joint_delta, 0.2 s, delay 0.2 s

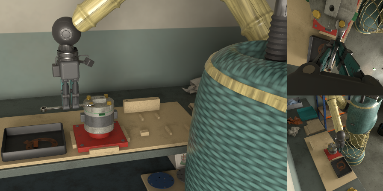R joints 141 2 41 103 147 51 170, 653 101 178, -2 1 -100, -90 43 2, 14. Torso joints 552. Base. Camera -247 658 642, 66 -65 -38, -69 -72 3

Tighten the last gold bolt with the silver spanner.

R502496506504482499477486 B500500500
